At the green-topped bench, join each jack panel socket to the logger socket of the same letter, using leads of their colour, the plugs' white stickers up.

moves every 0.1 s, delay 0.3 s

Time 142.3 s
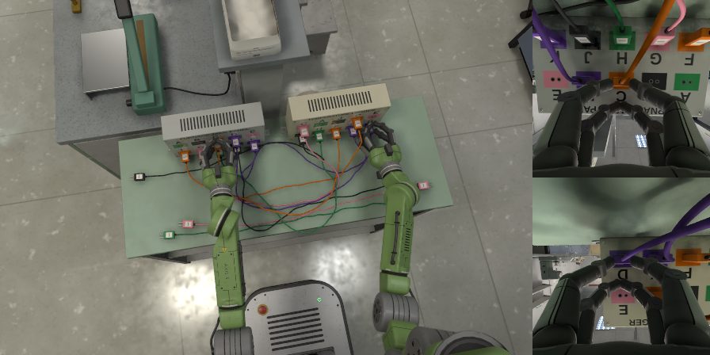C576 R584772363483534592402500482018t519485646i518519646m482504646r482493646e583749228 L465756342485532593401500484018t519516646i518483646m482494646r482505646e483747207

Rt499522489i500467483m500469478r500531479 Lt500479490i500531485m500529481r500471481
R499500506r500531480 L499500507t500477489i500534482m500531479r500468478
R500500503t500522489i500467484 L500500503
R499500503m500469479 L499500503
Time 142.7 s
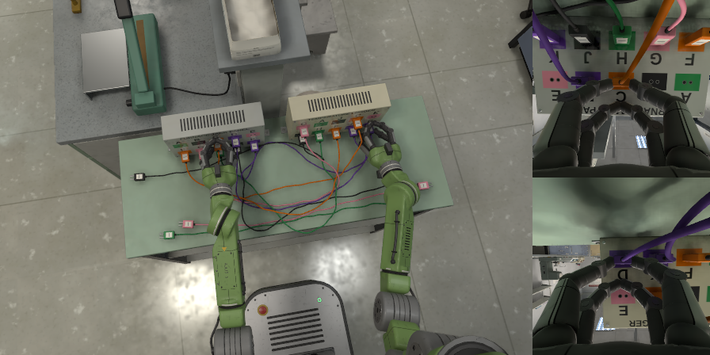C576 R584772363483535592402500482017t519486645i518519645m482504646r482494645e583749230 L465756342485533593401500484017t519516645i518483645m482495646r482505646e482747209

R499499503 Li500533483
hold
hold
R499500503t500512495i500482494m500483491r500517492 L499500503t500488495i500518493m500517491r500483491
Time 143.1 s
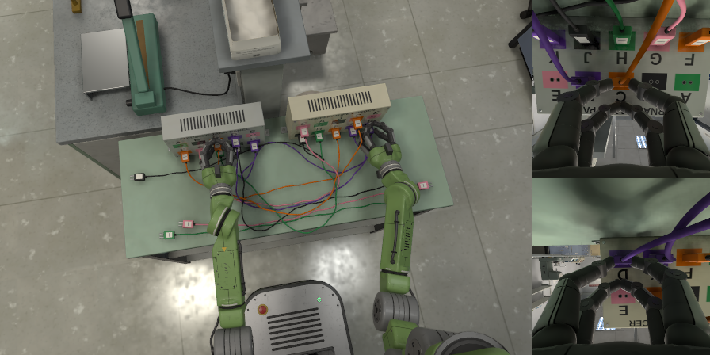C576 R584772363483535592402500482017t519486645i518519645m482504645r482494645e583749229 L465756342485533593401500484017t519516645i518483645m482495645r482504646e482747208

R500500502t499500500i500499500m500499500r500501500 L500499502t500501500i500501500m500501500r500499500
R500499500t500499500i500501500m500501500r500499500 L500499501i500499500m500499500r500501500
R500498499500500500500t500498500i500501500m500501500r500499500 L500498499t500501500i500499500m500499500r500501500
R500493494497500500500t500498500i500501500m500501499r500499499 L500495496497500499500t500501500i500499500m500499499r500501499
R501487487493500499500t500498500i500502500m500502499r500498499 L501492492493500498500t500502500i500498500m500498499r500502499
R503481476489501498500t500491500i500508500m500513500r500487500 L501490485488498498500t500510500i500491500m500487500r500512500
